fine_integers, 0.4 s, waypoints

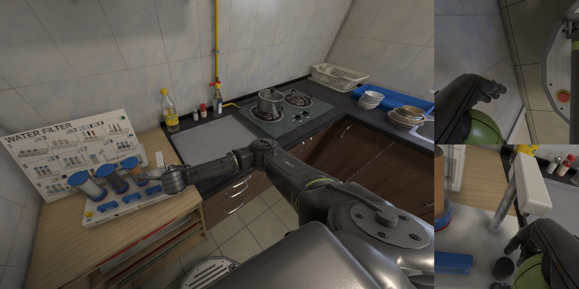R 472 6 883, 9 23 -97, 93 -37 0, 28, tips 15 17 124, 15 76 125, 7 43 70, -10 41 61, -22 40 56. L 29 257 495, -76 -24 -61, -39 -59 71, 96, tips 15 12 123, 21 -106 124, 4 -106 125, -13 -107 122, -28 -104 102. Base. Head -25 45. Camera 96 -33 1444, 64 -30 -71, -42 -91 0
47247,586,88266,-24708,-16826,-3075,2774,1484,1660,12402,1518,7570,12504,666,4299,7034,-1015,4118,6134,-2157,3954,5629,2858,25707,49516,22005,-9391,-8995,9600,1504,1205,12306,2109,-10569,12422,399,-10623,12529,-1253,-10689,12155,-2813,-10438,10221,0,0,0,-4357,7846

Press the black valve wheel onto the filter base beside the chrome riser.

47191,628,88461,-24701,-16832,-3079,2542,1470,1856,12403,1498,7476,12501,666,4307,7427,-1020,3973,6485,-2160,3964,5891,2864,25720,49507,22020,-9401,-8974,9600,1504,1202,12308,2109,-10567,12423,399,-10620,12530,-1253,-10690,12154,-2812,-10437,10222,14,18,0,-4338,7847
